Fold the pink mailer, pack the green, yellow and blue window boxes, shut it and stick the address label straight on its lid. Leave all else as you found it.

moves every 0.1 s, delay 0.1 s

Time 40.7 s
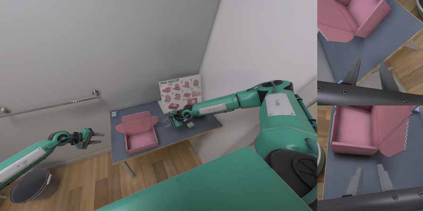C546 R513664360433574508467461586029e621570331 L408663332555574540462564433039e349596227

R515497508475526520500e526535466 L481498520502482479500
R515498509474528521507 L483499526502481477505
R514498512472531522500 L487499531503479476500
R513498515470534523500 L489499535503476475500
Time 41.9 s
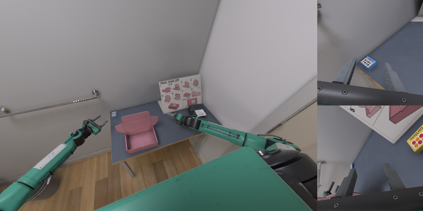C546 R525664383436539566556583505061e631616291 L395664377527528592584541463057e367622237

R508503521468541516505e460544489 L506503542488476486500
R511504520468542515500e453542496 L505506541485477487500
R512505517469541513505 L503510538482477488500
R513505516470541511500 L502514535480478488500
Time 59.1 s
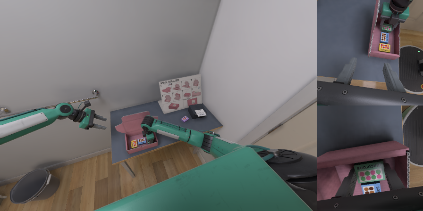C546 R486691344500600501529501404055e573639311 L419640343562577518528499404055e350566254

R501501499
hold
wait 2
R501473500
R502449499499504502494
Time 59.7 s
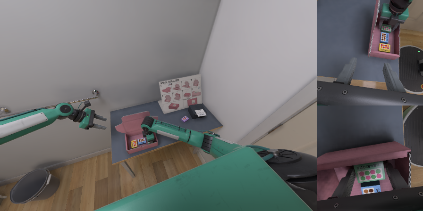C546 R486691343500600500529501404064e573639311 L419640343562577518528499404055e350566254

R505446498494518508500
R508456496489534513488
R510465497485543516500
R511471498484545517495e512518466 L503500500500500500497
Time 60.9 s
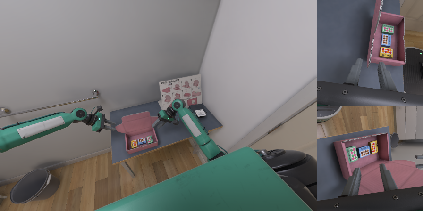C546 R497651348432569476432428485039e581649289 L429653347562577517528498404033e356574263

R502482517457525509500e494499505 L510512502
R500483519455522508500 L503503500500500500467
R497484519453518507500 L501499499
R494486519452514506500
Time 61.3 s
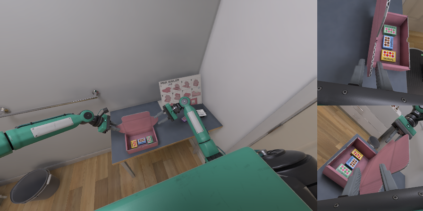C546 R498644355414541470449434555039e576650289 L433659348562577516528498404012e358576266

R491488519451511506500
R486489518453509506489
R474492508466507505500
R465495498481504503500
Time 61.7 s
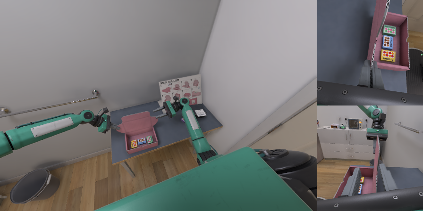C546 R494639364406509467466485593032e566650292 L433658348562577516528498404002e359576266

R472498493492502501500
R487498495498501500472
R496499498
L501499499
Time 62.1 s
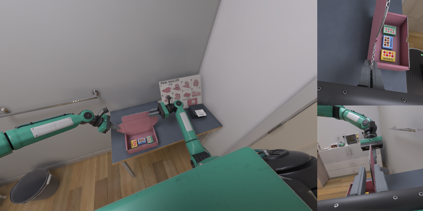C546 R484637363404500470470501596006e559651290 L434658348562576516528498404002e359577267

hold
hold
hold
R502500493519499506500
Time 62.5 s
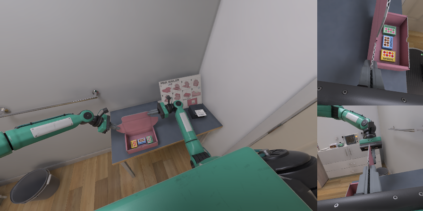C546 R483637364404500471471501596001e558651290 L433658348562576516528498404002e359576266

R504502488538499511500e498503492
R505504485549499514500e498504489
R504507485553499516500e499504490
R503510487555499516500e500503491
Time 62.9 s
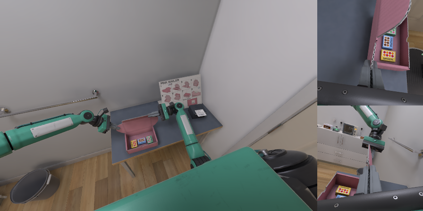C546 R485639359404500472476447581001e558653285 L433658348562577517528499404002e359576266

R503511490555499516500e500502493
R502513493555499516500e499501496
R501514496556499516500e499501498
R500514499556499516500e498500501
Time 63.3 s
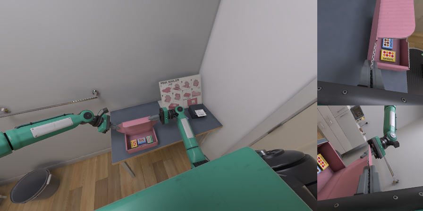C546 R486644356404500472495402517001e558655281 L433658348562577517528498404002e359576266

R500514501555500516500e497499503
R499512503550500515500
R498509504542500513500
R499505504529500508500
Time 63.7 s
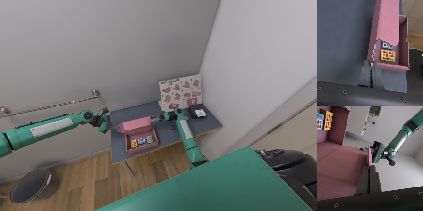C546 R485650357404500472516417446001e557655280 L433658348562576517528498404002e359577266

R500501501511500503500
R501494497485500495500
R502489493463500488520
R502488493459500487500
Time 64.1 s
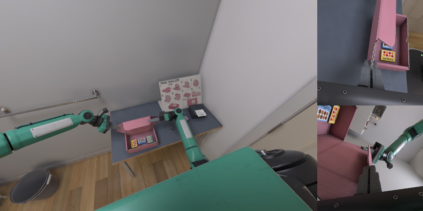C546 R485650357404500472515417446005e557654281 L433658348563576517528498404002e359577266

R505491496467500490511
R517496503
R531499509503500499512
R538498511526497497500e522494516
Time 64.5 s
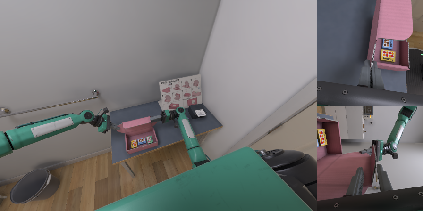C546 R490647357404501472505402481037e560655281 L434659348562577516528498404002e359576267

R537495510543493493509
R532492511550488491500e541485529
R526492512550485489504e547480532
R519493513548482486500
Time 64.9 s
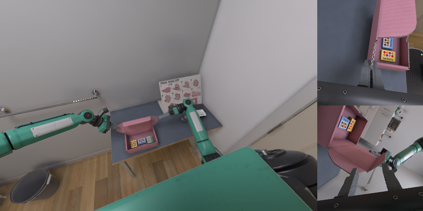C546 R504645362410530469502431428052e573651289 L433658348562577516528498404002e359576267

R512493514546478484503
R507492515545476483500
R504492515540477483500
R502495509525486489500
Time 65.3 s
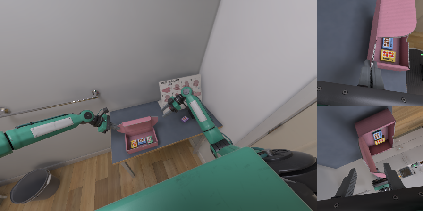C546 R509642368431569477521488403055e586641303 L433658348562577516528498404002e359576266

R501497503509495496500
hold
R500499499500500500500
R499501499500500500492
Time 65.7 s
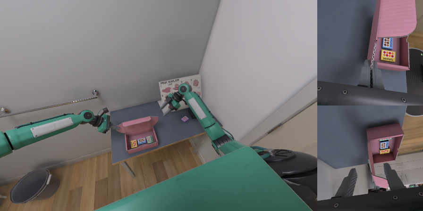C546 R509641370438576482529501404055e588637307 L433658348562577516528498404002e358576266

R492510496
R483520493500500500492
R479525492
R479525493500500500491
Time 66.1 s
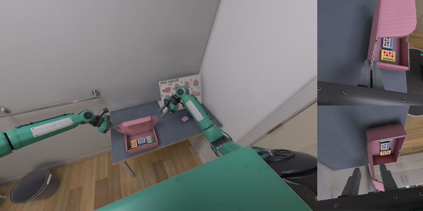C546 R504647369438577482529501404039e587638306 L433658348562577516528498404002e358576266

R480525493
R481523492
R488514495
R496504498500500501470
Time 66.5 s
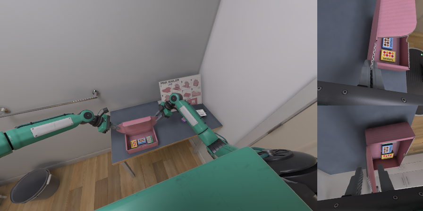C546 R496658366438577482529500404030e582642303 L434658348562577516528498404002e359576266

hold
R501499499
hold
R500499499501500500500
Re507495505
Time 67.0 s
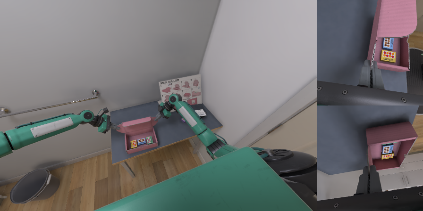C546 R496658366438576481529500404002e581642303 L433658348562577516528498404002e358576266

Re517488511
Re522483515
Re522482515
R501499498501506500500e521488506 L502499497500494500500
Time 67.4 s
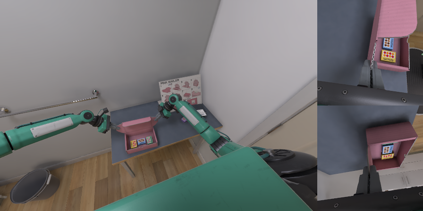C546 R496658366438576482529500404002e588638306 L433659348562577517528498404002e358576266

R501499495501519500500 L502500494501481501500
R501499492501527500500 L503499492501474501500
R501499492500522500500 L504499493500478500500e501470508
R500499495500516500500 L503499497500484500500e507468516
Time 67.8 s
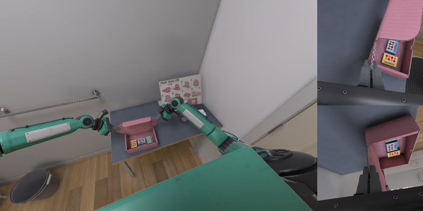C546 R496658365435576497506501400002e596637302 L434658346556577531549500413002e356570264

R499500498500513500500 L502500499500487501500e510471518
R499500498500513500500 L503500497499488501500e507481512
R500499496500512499500e498505495 L504499496499488500500e501499502
R500499495500512499500e498504490 L504500495499488500500e494521489
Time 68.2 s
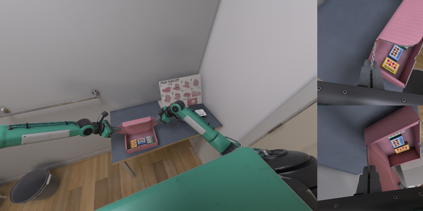C546 R496658363436576510485501401002e597640296 L435658345548577542566500425002e358558269

R499499495501513500500 L503500496500488500500e491532483
R498500495501516500500 L504500496501484500500e493540481
R497501493502523500500 L507501495501476500500e498555479
R497501491503530501500 L509501495502470500500e504558483
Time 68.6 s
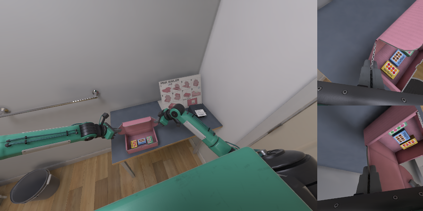C546 R496658362439576523465501406002e596643291 L436658344539577551580500439002e355571262

R496501489504535502500 L510502494504466500500e513557492
R495502489506540503500e469521460 L512503494507460499500e525558503
R494504487509543506500e475515466 L513504494511457499500e536562510
R495506486513538510500e474514454 L513506493517461499500e541561508
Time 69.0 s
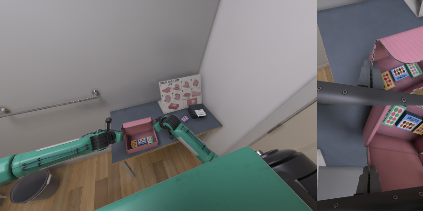C546 R494659358458572554423504436002e585653274 L440659342508573568599502486002e360596258

R498508486518530512500e473512438 L511509490521469500500e539555501
R502510485523518513500e489504434 L508512486527482502500e530544491
R505513484528509512500e503497438 L505515484530492505500e522535485
R506514485528502509500 L503516485528497507500e516527485
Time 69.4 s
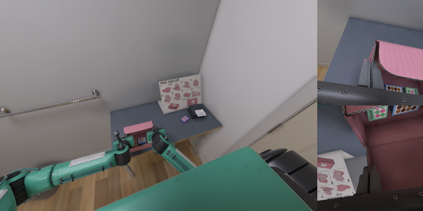C546 R492662352478549585403499476002e576657250 L445662338474549583595499531002e375618259

R505515488525499506500e507495468 L502516487525500508500e514521488
R504514492521498505500e513496493 L501514490520501508500e512516492
R502509495513499503500 L500509494512501505500
L500504497505500502500
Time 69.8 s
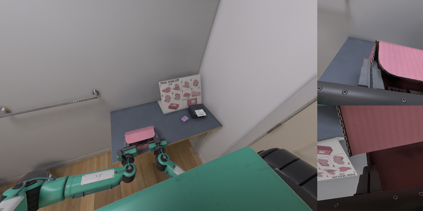C546 R494668347475512596403498475002e581655237 L446668333470513595595497530002e381628255

hold
hold
L499500499500500500514
L500499496
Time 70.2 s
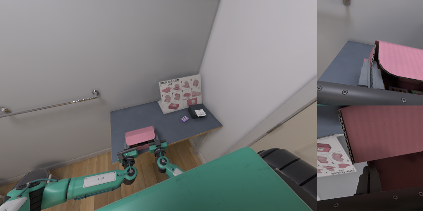C546 R494669347474508596403498475002e582655238 L446669333470509595595498530002e382629254

L505498484
L509497471e500505491
L505497468500501500500
L497495474498503501505
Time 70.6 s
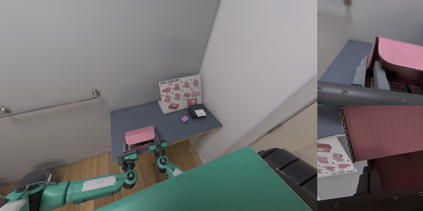C546 R494669347475508596403499475002e581655237 L448669326471509595595497530016e382630252

L486486481488515505500
L480476487478529509508e432430487
L485470494473535510500
L495470501472535510512e448420487
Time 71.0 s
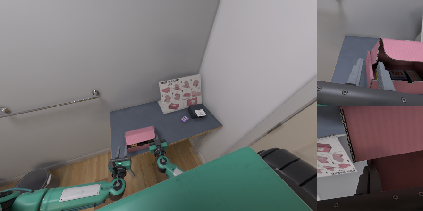C546 R494669347475508596403499475002e581655238 L443663318490524597599507508029e366616246

L505471507476531508500e468436494
L512474510480526507500e483446511
L514477513482524506500e494451523
L520482514482523506509e502450537
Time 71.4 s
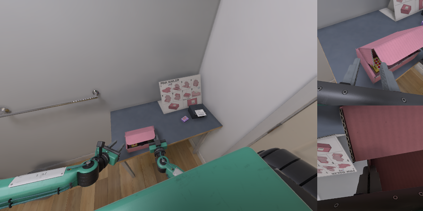C546 R494669347475508596403499475002e582655238 L444652320525557578591514461041e351588246

L530490516481523506500
L538497517480524506508
L534499516484520506500
L525500511488514505500
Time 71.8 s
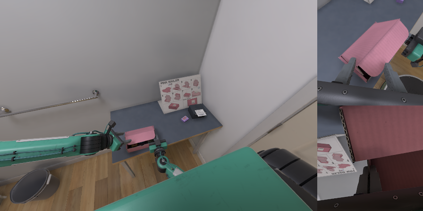C546 R494669347475509596403499475002e582655237 L456647327542577548571505429058e358563268

L518501506491510503500
L516501505492509502500
L515502505492509503500e548456533
L515501508493508503500e547466528
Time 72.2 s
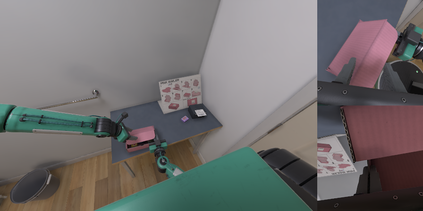C546 R494669347475508596403499475002e582655237 L464648331545585528557497418058e375542286

L516501509494508503507
L524502511490512504500
L534503513484519505500
R500499499500499500514 L538505514482521505495e527551524
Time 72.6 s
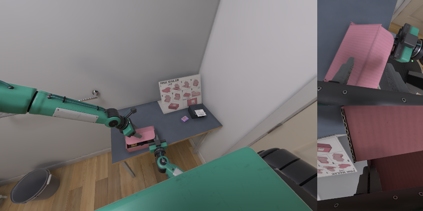C546 R494669347475508596403498475002e581655237 L471649335543589512545490411065e388538295

L527517507489514503500e529536520
R504499496 L512526499e516524510
R507498481500501501500 L501520495500501500500
R511496469 L498507496
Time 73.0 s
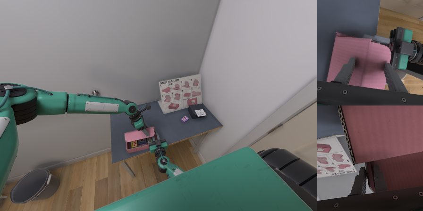C546 R494669346474509596403498474016e582654236 L482656339539591487527476407060e397554302

R516497471
R519498484500498498493
R518500503496490494500
R517500517492482490500
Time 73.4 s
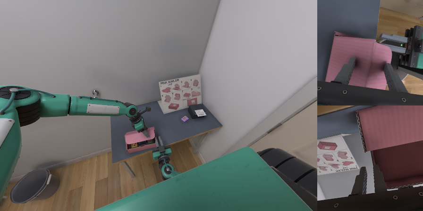C546 R502668336472510595404500472008e594650231 L482657339539591488526476407060e397556303

R516499523491478488500
R509499524491476488500
R499500525490476487500
R493501525490477486503e538457604
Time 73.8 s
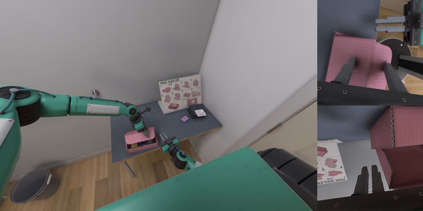C546 R507668345450526582416508446008e613643251 L482657339539591488526476407060e397556303

R491502524490477486492e524454594
R492501521490478488500e513454581
R493500519491481489500e505455570
R493500517491482490500e498455563
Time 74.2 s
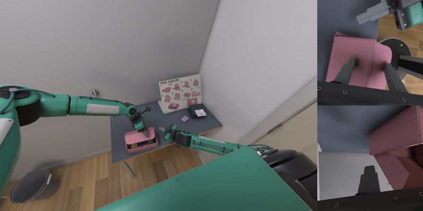C546 R504668355433547558441513421000e625624289 L482657338539591488527476407060e397556302

R493500517492482490500e492455559
R493500517492482490500e486457554
R488502513491481489500e479466548
R483503510491480489500e471476543
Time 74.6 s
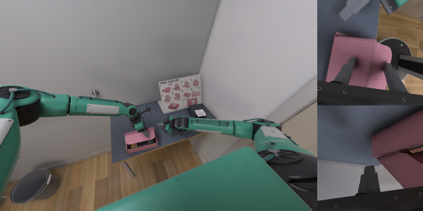C546 R501669363430563534465510407000e623607312 L482658338539591488527476407060e397556302

R480503508491480489500e466491534
R480502508491479489500e462501527
R472506508489474485500e442506532
R462509510486467481500e414504541
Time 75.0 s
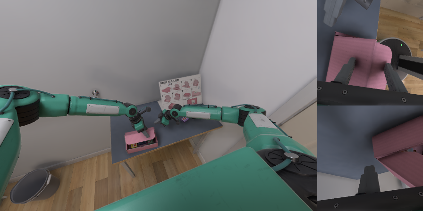C546 R494671368435576505494501400000e610601327 L482658338539591488527476407060e397556302

R459514503488472485500e414506532
R465522491494486493500
R480522486
R493511491
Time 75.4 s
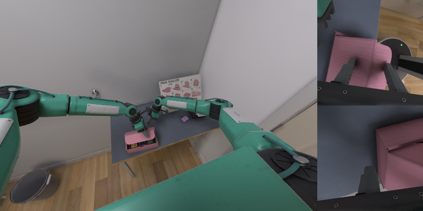C546 R480677369455585472528483405000e581604338 L482658338539591488527476407060e398556301

hold
hold
hold
R499499499
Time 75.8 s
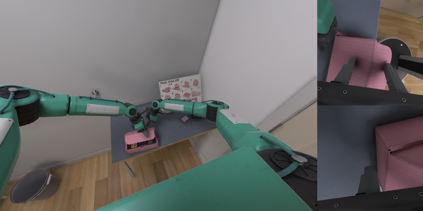C546 R477680368455585472527484405000e578606338 L482657338539591488526476407060e397556302

hold
R498498498
hold
hold
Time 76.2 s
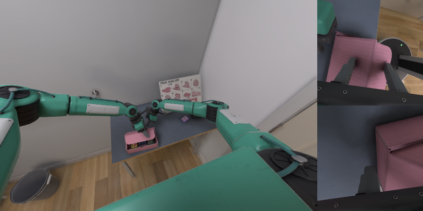C546 R476680368455585472527484405000e578606338 L482657338539591488527476407060e397556302

hold
R503501488500502500500 L501501495505503501497
R506503480500505500500 L501503492511505503494
R506502483 L501504492515504504500e506485502
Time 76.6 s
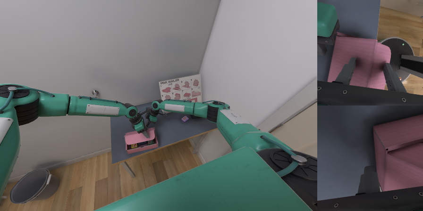C546 R477681365455585473525483405000e580606338 L482658337538592491524481405054e398555302

L501505496518501505490e506489502
L500506499519500505489
L499507499519501504500e515489505
L500508496518501504492e497513500
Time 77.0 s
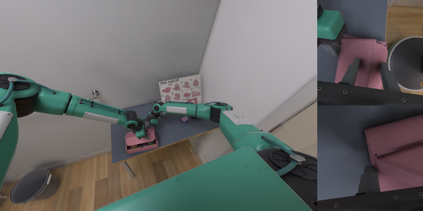C546 R478682363454585474523484404000e583607337 L482661336530594518522511403043e403546304

L501511495520500504500e479544494
Re498502500 L500512495522499505497e478555492
L500514496523499505500
L502515496522500505504
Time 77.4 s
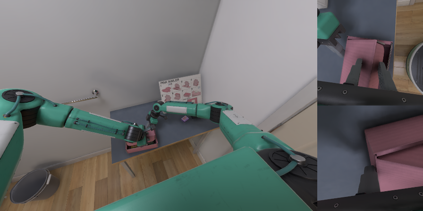C546 R478681363454585474523484404000e583607337 L483664334525588542520537409033e397559302

L501516496515499503500
L500515497507499501500
L499511499
hold
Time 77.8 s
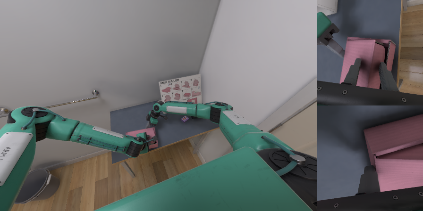C546 R478681363454585475523484404000e583607337 L484671333522579557519553418037e395575300

hold
hold
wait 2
L499507498491500499504
R502497499 L499512494481501497511
